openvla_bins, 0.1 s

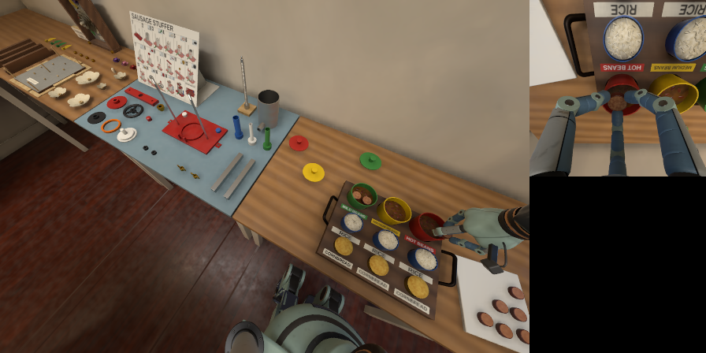R 508 156 490, 5 40 91, -50 -78 37, 25, tips 0 -21 146, 17 10 146, -18 10 146. Base. Camera 613, 0 -48 -88

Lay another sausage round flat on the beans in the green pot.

114 118 134 130 129 127 18 128 128 128 128 128 128 128 128 128 128 128 128
